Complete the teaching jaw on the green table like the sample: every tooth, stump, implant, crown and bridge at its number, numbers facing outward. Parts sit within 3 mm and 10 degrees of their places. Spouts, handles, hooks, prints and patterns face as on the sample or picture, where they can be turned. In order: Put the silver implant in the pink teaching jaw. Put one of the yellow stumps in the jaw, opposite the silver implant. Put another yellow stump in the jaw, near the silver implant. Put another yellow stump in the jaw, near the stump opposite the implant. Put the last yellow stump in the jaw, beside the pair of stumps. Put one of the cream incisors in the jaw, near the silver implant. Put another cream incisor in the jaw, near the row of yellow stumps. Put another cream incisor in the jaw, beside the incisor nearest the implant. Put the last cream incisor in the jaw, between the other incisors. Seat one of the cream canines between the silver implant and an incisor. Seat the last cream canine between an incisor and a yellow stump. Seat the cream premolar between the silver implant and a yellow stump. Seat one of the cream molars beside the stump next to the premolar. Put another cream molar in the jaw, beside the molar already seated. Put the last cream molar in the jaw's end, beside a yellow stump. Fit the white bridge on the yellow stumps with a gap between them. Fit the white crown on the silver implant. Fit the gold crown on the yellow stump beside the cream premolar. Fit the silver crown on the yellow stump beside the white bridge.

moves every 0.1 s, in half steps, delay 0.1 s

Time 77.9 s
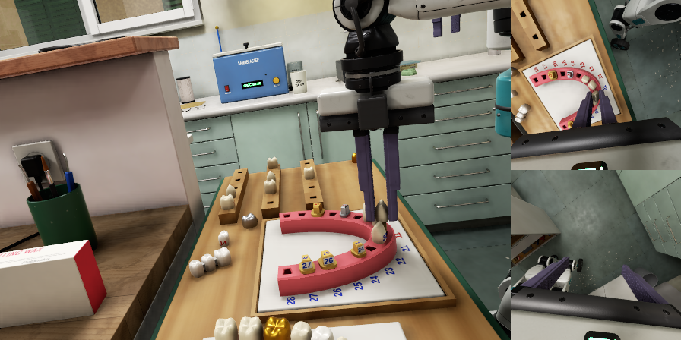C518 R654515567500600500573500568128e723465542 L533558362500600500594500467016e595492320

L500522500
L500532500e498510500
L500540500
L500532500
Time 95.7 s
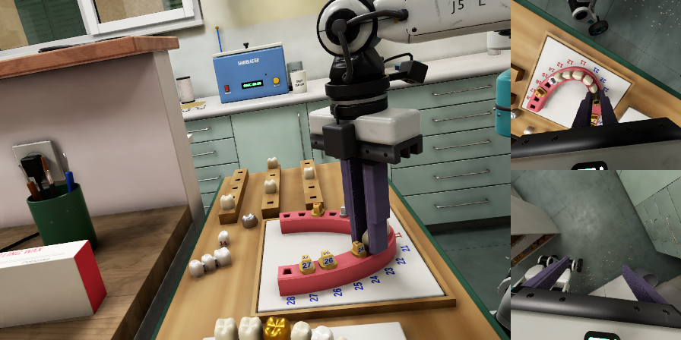C518 R654515567500600500573500568128e723465542 L526564354500600500554500416017e593495320

hold
hold
hold
L500496500
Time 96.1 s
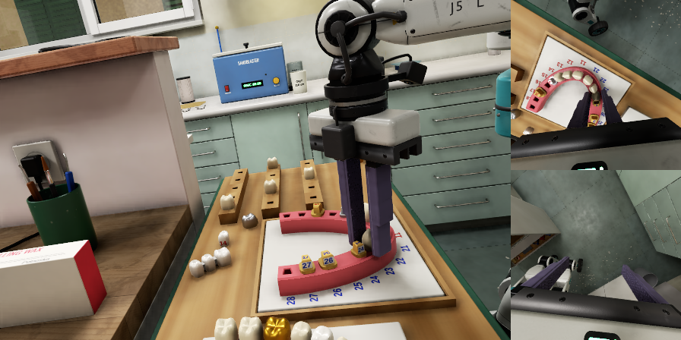C518 R654515567500600500573500568128e723465542 L526564354500600500554500416027e593495320

L500486500
L500474500
L500458508
L500448518500498500510
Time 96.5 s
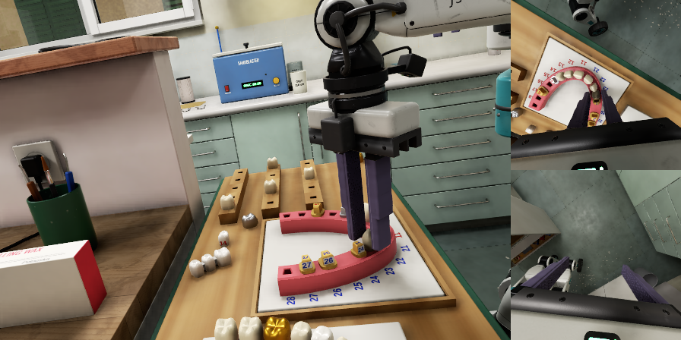C518 R654515567500600500573500568128e723465542 L526561354500600500554500416027e593495320

L495460548500492500500
L491482578500484500500e446502509
L488496602500474500500
L486500616500466500500
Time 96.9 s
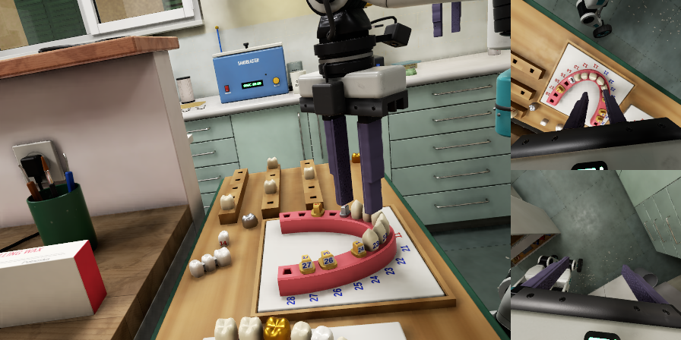C518 R654515567500600500573500568128e723465542 L525553364500600500559500420037e586493321

L488500622500456500500
L488500624502450500500
L488500622502446500500
L486500622502446500500
